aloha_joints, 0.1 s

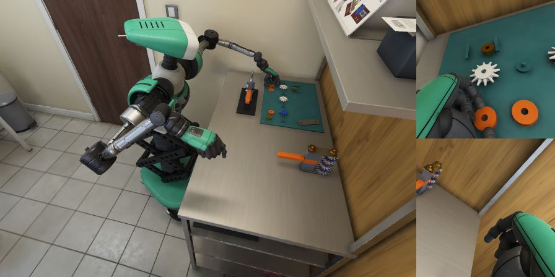R joints 141 113 -89 132 -95 75 -160, 414 -405 253, 31 1 -95, 95 0 31, 39, tips 15 10 125, 16 84 126, 7 44 74, -10 40 66, -21 39 59. L joints -38 96 35 87 101 -33 21, 567 494 4, 11 -31 -94, -95 -31 0, 15, tips 17 -25 106, 18 -67 108, 6 -44 70, -10 -40 62, -21 -39 56. Torso joints 168. Base. Camera 542 -860 815, -21 67 -71, 96 30 -1
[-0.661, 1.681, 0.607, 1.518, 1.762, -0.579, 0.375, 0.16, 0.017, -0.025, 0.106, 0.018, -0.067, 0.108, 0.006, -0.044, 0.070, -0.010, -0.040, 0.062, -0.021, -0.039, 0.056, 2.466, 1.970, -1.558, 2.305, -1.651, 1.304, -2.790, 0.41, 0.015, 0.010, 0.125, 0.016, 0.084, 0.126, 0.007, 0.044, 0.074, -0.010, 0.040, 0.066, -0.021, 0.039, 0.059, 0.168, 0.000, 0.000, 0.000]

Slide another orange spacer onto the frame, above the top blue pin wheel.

[-0.662, 1.681, 0.607, 1.518, 1.763, -0.578, 0.374, 0.12, 0.016, -0.026, 0.105, 0.018, -0.064, 0.107, 0.006, -0.044, 0.067, -0.010, -0.040, 0.059, -0.021, -0.040, 0.054, 2.466, 1.969, -1.558, 2.305, -1.652, 1.304, -2.790, 0.41, 0.015, 0.010, 0.125, 0.016, 0.084, 0.126, 0.007, 0.044, 0.074, -0.010, 0.040, 0.066, -0.021, 0.039, 0.059, 0.168, 0.000, 0.000, 0.000]
